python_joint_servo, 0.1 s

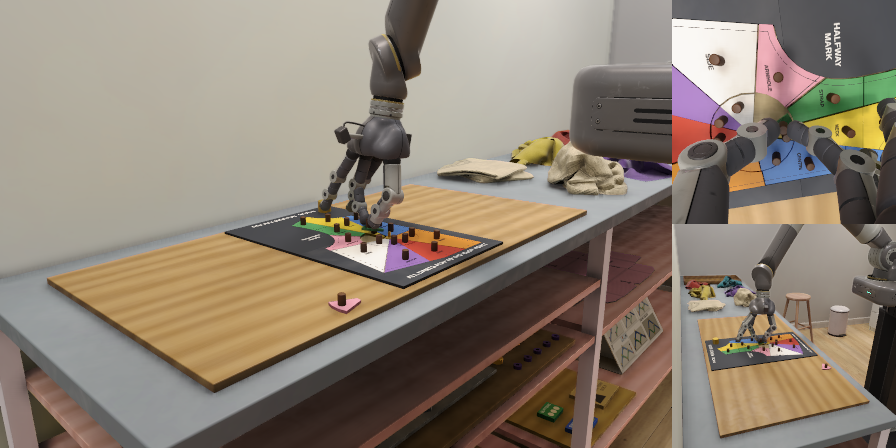R joints 2 47 -1 102 14 34 -29, 619 17 56, 6 17 -98, 100 -4 5, 6, tips 0 -16 175, 30 99 175, 0 13 178, -30 95 176. Torso joints 809. Base. Camera -153 671 315, 77 -58 -26, -60 -80 -3
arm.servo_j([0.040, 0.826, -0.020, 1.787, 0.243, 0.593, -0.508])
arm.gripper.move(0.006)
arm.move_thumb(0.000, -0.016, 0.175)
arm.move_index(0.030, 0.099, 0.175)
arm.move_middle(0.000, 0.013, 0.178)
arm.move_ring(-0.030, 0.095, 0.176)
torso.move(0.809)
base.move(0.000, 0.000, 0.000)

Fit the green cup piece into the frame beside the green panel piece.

arm.servo_j([0.040, 0.838, -0.017, 1.784, 0.249, 0.580, -0.505])
arm.gripper.move(0.000)
arm.move_thumb(0.000, -0.007, 0.172)
arm.move_middle(0.000, -0.001, 0.172)
